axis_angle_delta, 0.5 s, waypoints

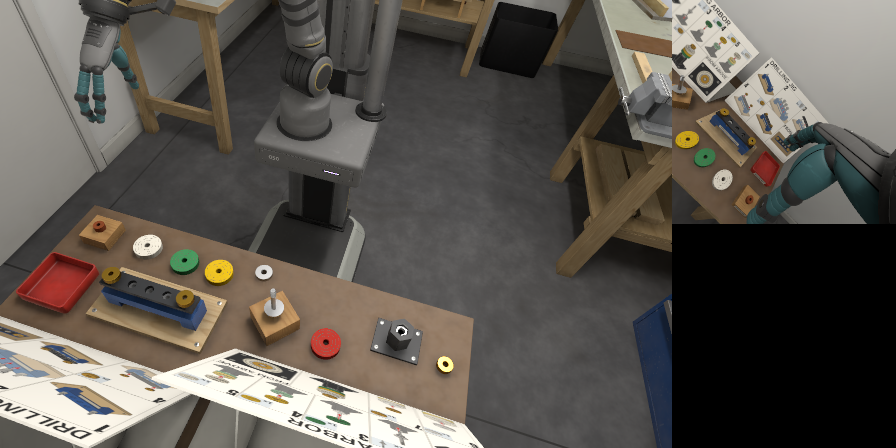R 467 -190 329, 0 0 -100, 100 0 0, 81, tips 13 -10 103, 18 89 104, 3 90 105. Base. Camera 938 275 740, -63 -11 -77, -27 96 9

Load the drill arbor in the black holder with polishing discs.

position: 0.0 0.0 0.0
base: 7.4 11.4 0.0
